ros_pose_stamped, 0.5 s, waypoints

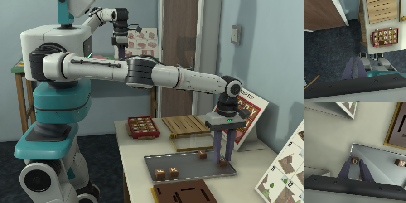R 631 -264 32, 0 0 -100, -97 -24 0, 33. L 260 260 218, 0 0 -100, 16 -99 0, 14. Base. Camera 335 -1200 562, 5 94 -33, 100 -5 2
right_pose: {position: {x: 0.6309, y: -0.2639, z: 0.0320}, orientation: {x: -0.787, y: 0.617, z: 0.000, w: 0.001}}
right_gripper: {position: 0.0333}
left_pose: {position: {x: 0.2598, y: 0.2596, z: 0.2180}, orientation: {x: -0.997, y: -0.080, z: -0.001, w: 0.001}}
left_gripper: {position: 0.0135}
base: {forward: 0.0000, left: 0.0000, turn_left: 0.000}

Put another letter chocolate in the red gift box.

right_pose: {position: {x: 0.6312, y: -0.2631, z: 0.0318}, orientation: {x: -0.787, y: 0.617, z: -0.001, w: 0.001}}
right_gripper: {position: 0.0271}
left_pose: {position: {x: 0.2599, y: 0.2599, z: 0.2180}, orientation: {x: -0.997, y: -0.080, z: -0.002, w: 0.000}}
base: {forward: 0.0001, left: 0.0000, turn_left: 0.000}
